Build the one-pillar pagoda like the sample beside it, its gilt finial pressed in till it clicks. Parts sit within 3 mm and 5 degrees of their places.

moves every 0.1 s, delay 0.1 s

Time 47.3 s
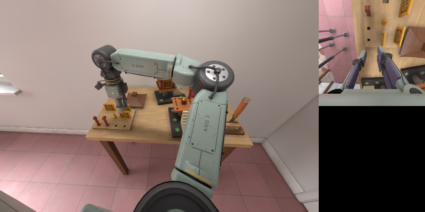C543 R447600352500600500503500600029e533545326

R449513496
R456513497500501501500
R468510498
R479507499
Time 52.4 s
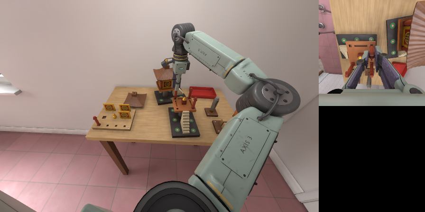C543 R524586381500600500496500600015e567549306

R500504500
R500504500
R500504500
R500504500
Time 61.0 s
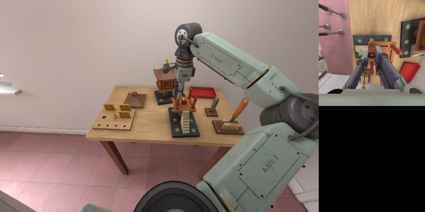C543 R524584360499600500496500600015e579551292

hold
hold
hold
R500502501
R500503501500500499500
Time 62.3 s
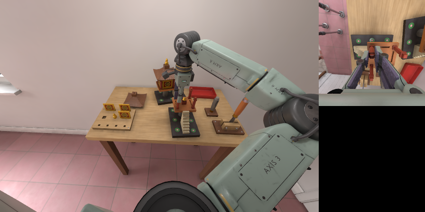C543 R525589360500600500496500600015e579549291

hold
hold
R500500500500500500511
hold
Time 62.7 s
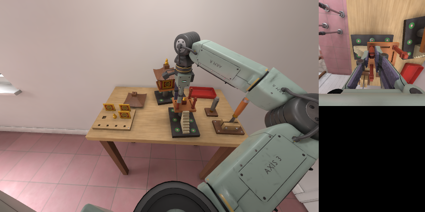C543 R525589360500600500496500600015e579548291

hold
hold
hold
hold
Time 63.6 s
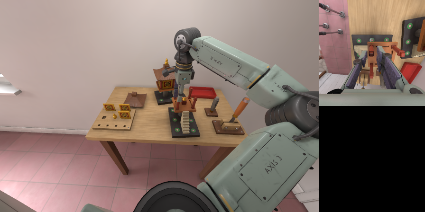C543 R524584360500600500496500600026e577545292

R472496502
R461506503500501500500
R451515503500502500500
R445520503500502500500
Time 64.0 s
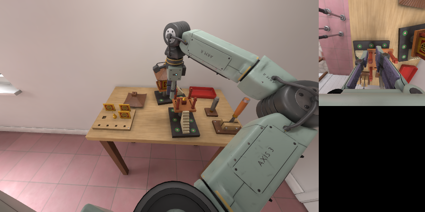C543 R513583361500600500497500600020e572543297

R441522503500502501500
R441523503500502501500
R443524503500502500500
R444523504501502500500
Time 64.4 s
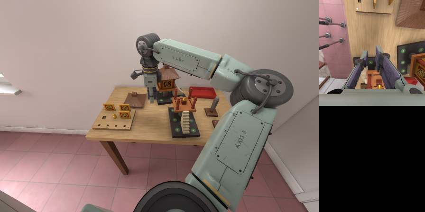C543 R485593362501600499500501600020e556544313

R443523504501502501500
R445524503500502501500
R451522503500502501500
R460519503501502501500
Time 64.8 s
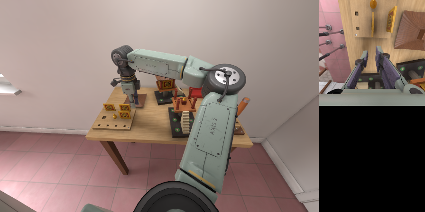C543 R460604363501600499504501600020e539547325

R470515502
R481510501
R491505501
R497502501
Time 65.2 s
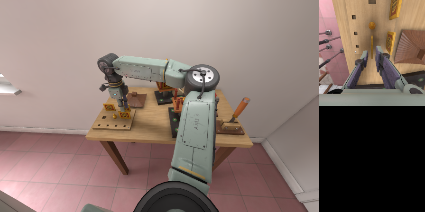C543 R449609364500600500505500600020e532549328

hold
hold
R500505500
R500511500
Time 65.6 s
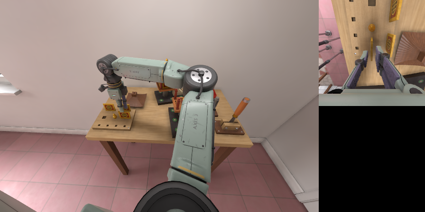C543 R448610364500600500505500600020e531550328

R501514500
R501512499
R500507499
hold
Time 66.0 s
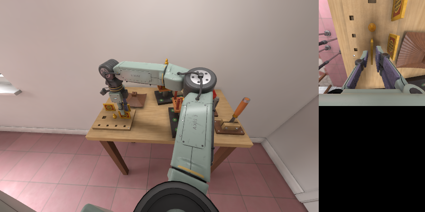C543 R449615364500600500505500600020e532552329

hold
R500500500500500500487
hold
hold
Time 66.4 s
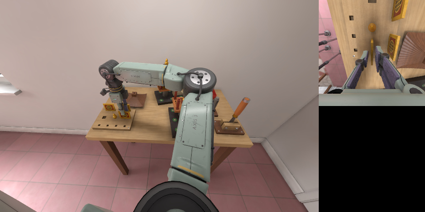C543 R448615364500600500505500600013e532552329

hold
hold
hold
R500500501500500500497
hold
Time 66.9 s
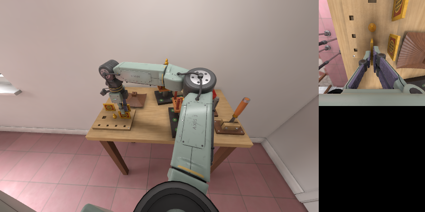C543 R448615364500600500505500600006e532552329

R500500500
hold
hold
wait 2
R500490500
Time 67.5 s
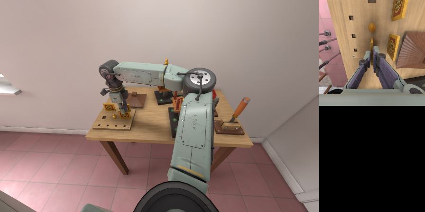C543 R448615364500600500505500600005e532552329

R502480500500502500500
R512472501500506500500
R523470502500510500500e516493492
R536467503500516500500e526497489
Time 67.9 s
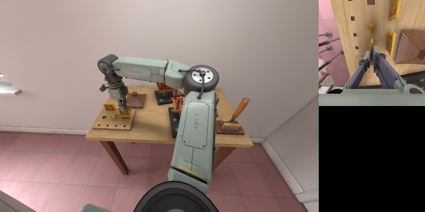C543 R451608364500600500509500600005e533549327

R545469504499521500500
R551470505499523500500
R554470505500524500500
R553472504500524499500
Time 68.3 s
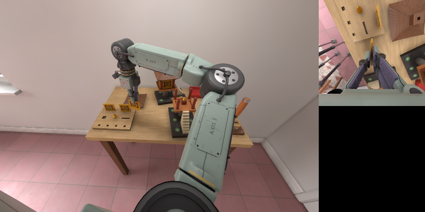C543 R472592366499600500541500591005e550543317

R553472505500525499500
R553473505499525499500
R555473505499525500500
R553474505500524500500e519499482
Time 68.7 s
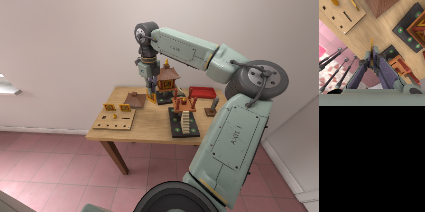C543 R496580368500600500572500569005e560537305

R554475506500524499500e517503485
R556479505500524499500
R556482503500523499500
R556487502500523500500
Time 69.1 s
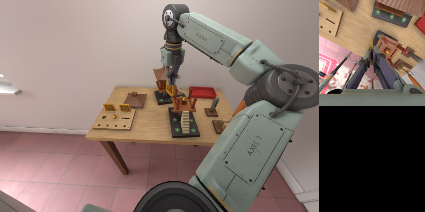C543 R517571370500600500590500543005e566537299

R554494502500522500500
R547502502500518499500
R535508501500513499500
R520514501500508499500
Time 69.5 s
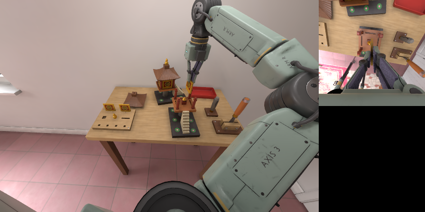C543 R540568371499600500599501512005e571536292

R509516501
R502511500
R500503500500500500500
hold
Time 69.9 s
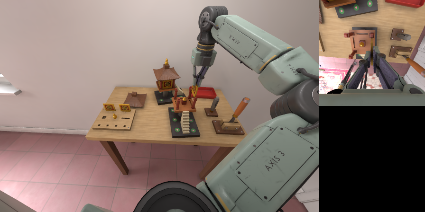C543 R545573371500600500600500505005e574538290

hold
R500505500
R500510500
R500515500
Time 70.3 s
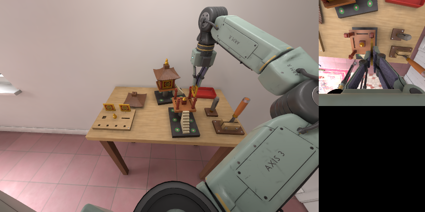C543 R545574371500600500600500505005e574539290

R500519500
R500522500
R500521500
R500517500
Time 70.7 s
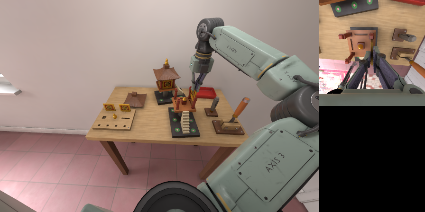C543 R545583371500600500600500505005e577543289

R500513500
R500508500
R500505500
R500504500
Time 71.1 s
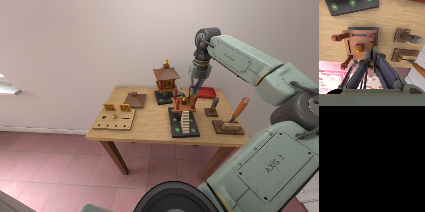C543 R545588371500600500600500505005e578545289

R500504500
R500504500
R500504500
hold
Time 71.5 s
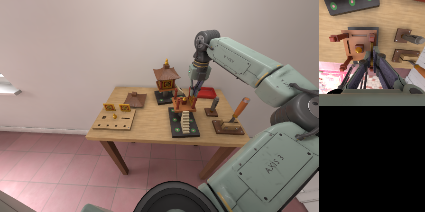C543 R545590371500600500600500505005e579546289

hold
hold
R500500500500500500511
hold
hold
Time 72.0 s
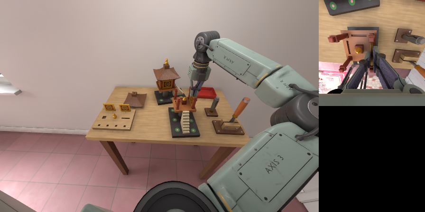C543 R545590371500600500600500505005e579546289

hold
hold
hold
hold
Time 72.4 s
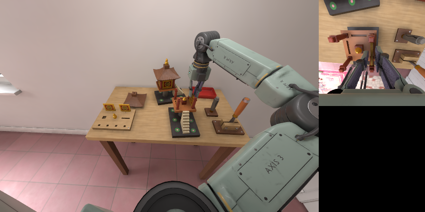C543 R545590371500600500600500505017e579546289

hold
hold
hold
hold
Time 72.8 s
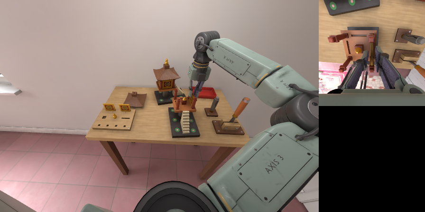C543 R545590371500600500600500505017e579546289

hold
R499490500
R496482499500498500503
R484483498500494500500
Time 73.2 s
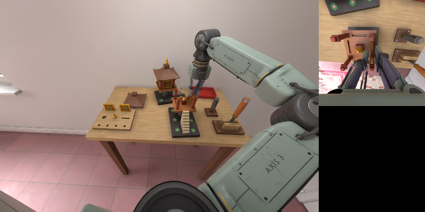C543 R545587371500600500600500505017e578545289

R472489497500489500500
R457497496500482500500
R447505496500478500500
R440511498500476500500
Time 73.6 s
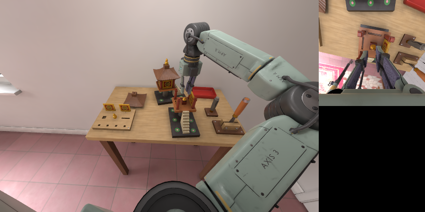C543 R527585370500600500595500530020e574543294

R439514501500475500500
R439516504500474500500
R440517507500474500500
R441518508500474501500
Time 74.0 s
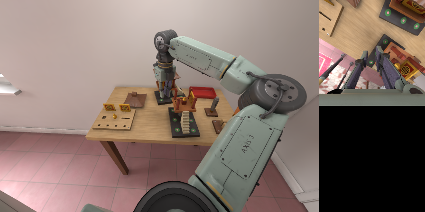C543 R504590371501600500580499560020e566545304

R440519509500474501500
R440518509500475500500
R439518509500474500500
R441518510500475501500
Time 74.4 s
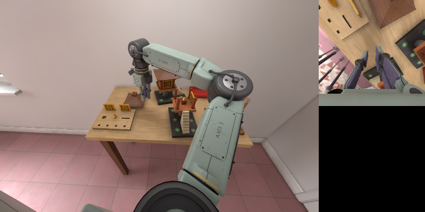C543 R477598374501600499550500586020e551550319

R443519509500475501500
R449518508501478501500
R456516507501481501500
R469512506501486500500
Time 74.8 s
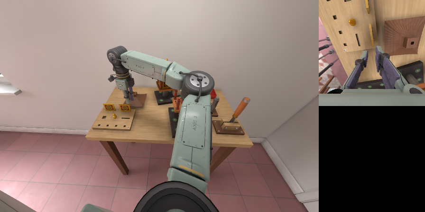C543 R451607378500600499514501599020e528556331

R478509504501491500500
R490505502501496501500
hold
hold
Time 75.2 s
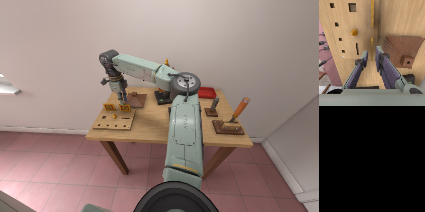C543 R445610379500600500505500600020e522558333

hold
R500506501
R500511501
R500513500
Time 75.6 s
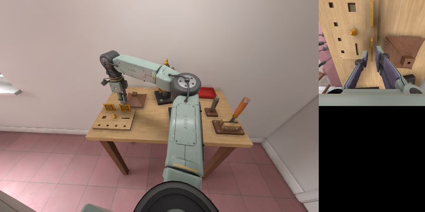C543 R445612379500600500505500600020e523559333

R500512500
R501508500
hold
hold
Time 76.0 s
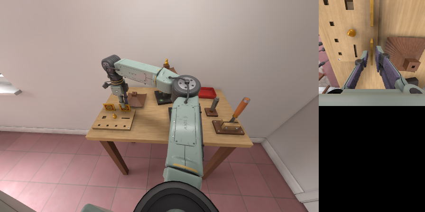C543 R446615379500600500505500600020e523561333

R500500500500500500487
hold
hold
hold
hold
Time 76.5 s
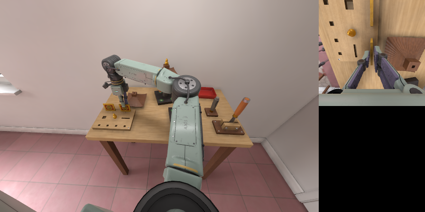C543 R446615379500600500505500600006e523561333

hold
hold
R499499500500500500497
hold
R500500500
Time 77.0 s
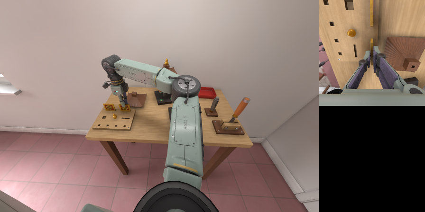C543 R445615379500600500505500600006e523561333

hold
hold
hold
R501490500
R503479500
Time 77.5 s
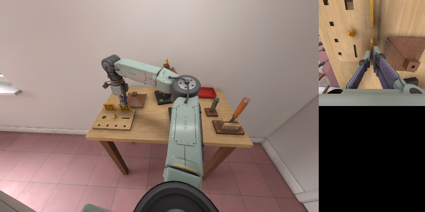C543 R446615379500600500505500600005e523560333

R513470500
R525466501500499500500
R538464501500498500500
R547464501499498500500
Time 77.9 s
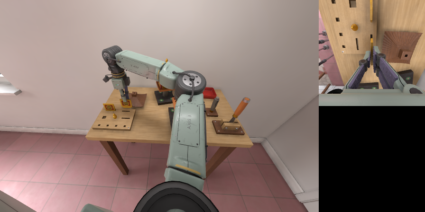C543 R453602380500600501504499600005e530553330

R553466501499498500500
R554468502500498500500
R555468502500498499500
R555469501499498499500
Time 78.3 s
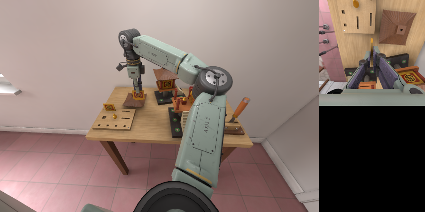C543 R476587380499600501501499600005e545547322

R555470502499498499500
R556470502500498500500
R555472501500498500500
R557475501500498499500
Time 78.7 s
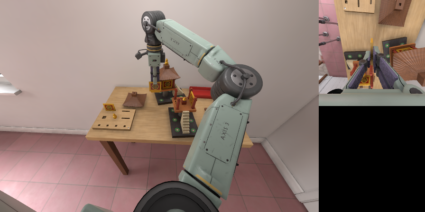C543 R501573381499600500498500600005e555543313

R557482502500498499500
R558489501
R549501500500499500500
R537510500500499499500
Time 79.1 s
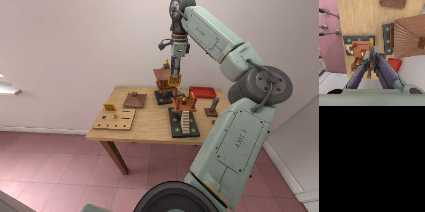C543 R526566381499600500496500600005e563542306

R522516501
R510518501
R503512500
hold
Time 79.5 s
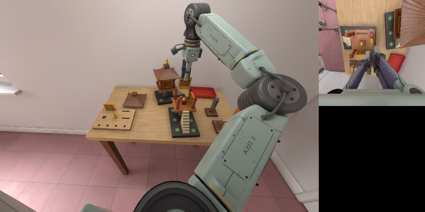C543 R534572381500600500495500600005e567545304

hold
hold
hold
R499504500
R499509500
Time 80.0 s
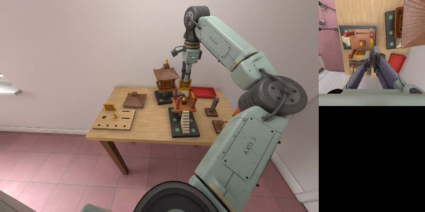C543 R534573381500600500495500600005e567546304

R500515500
R501519500e505502496
R501522500e506503495
R500521500e506507497
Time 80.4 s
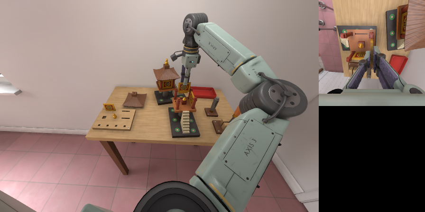C543 R534579381500600500495500600005e569547303

R500518500e504507500
R500513500
R500508500500500501500
R500506500
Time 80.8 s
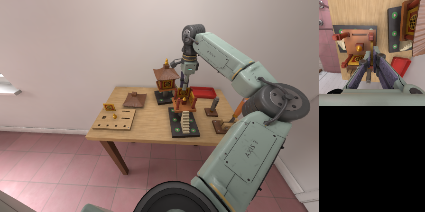C543 R534587381500600500495500600005e571551302

R500504500
R500504500
R500504500
R500503500
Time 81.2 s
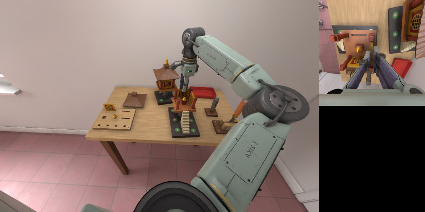C543 R534589381500600500495500600005e572551302

hold
hold
R500500500500500500511
hold
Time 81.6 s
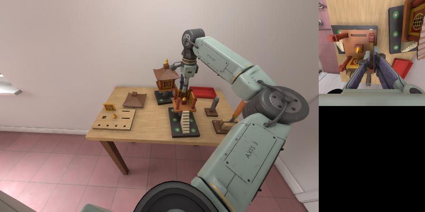C543 R534590381500600500495500600005e572552302

hold
hold
hold
hold
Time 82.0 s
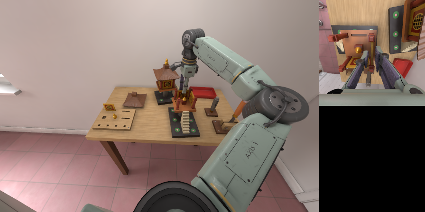C543 R534590381500600500495500600017e572552302

hold
hold
R499499500
R498491500
